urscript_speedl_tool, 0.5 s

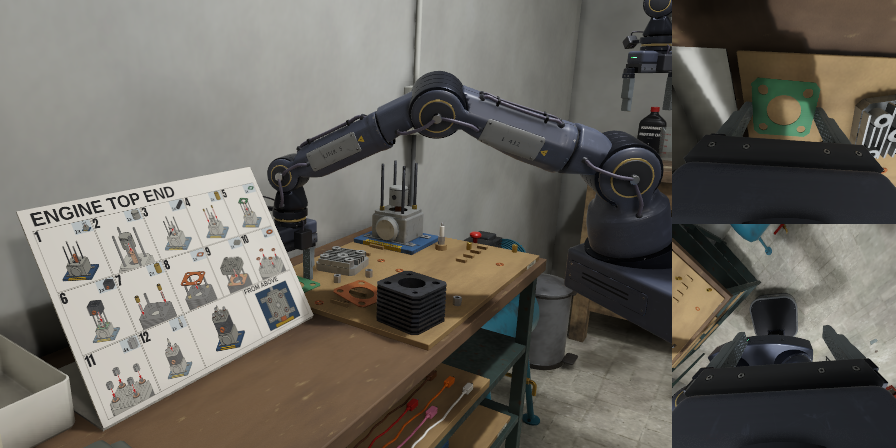R 725 88 1335, 0 100 0, 96 0 29, 110. L -90 424 1078, 0 100 0, 64 0 77, 89. Base. Camera 1298, 0 27 96, 100 0 0

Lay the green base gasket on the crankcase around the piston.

speedl(in_tool([0.000, 0.000, 0.000, 0.00, 0.00, 0.00]), a=5) # right
rq_move(0) # right
speedl(in_tool([0.000, 0.048, -0.095, 0.00, 0.01, -0.22]), a=5) # left
rq_move(77) # left
set_base([0.000, 0.000, 0.000])
